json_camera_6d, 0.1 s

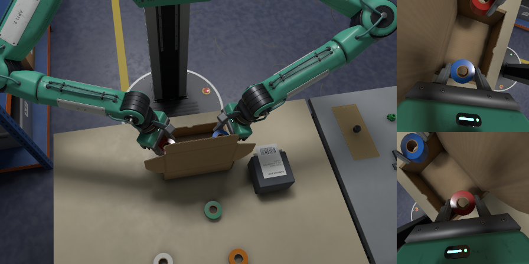R -100 47 1059, 34 54 77, -36 83 -43, 55. L 73 18 1080, -45 51 73, -31 -86 41, 57. Base. Camera 1860, 6 -45 -89
{"right": {"position": [-0.100, 0.047, 1.059], "rotation": [0.868, 0.127, -0.480, -0.358, 0.829, -0.429], "gripper": 0.055}, "left": {"position": [0.073, 0.018, 1.080], "rotation": [-0.839, 0.038, -0.543, -0.307, -0.857, 0.414], "gripper": 0.057}, "base": [0.000, 0.000, 0.000]}

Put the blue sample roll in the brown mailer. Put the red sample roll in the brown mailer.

{"right": {"position": [-0.063, 0.034, 1.069], "rotation": [0.876, 0.102, -0.471, -0.330, 0.840, -0.432], "gripper": 0.045}, "left": {"position": [0.034, 0.016, 1.078], "rotation": [-0.860, -0.035, -0.509, -0.220, -0.875, 0.432], "gripper": 0.045}, "base": [0.000, 0.000, 0.000]}
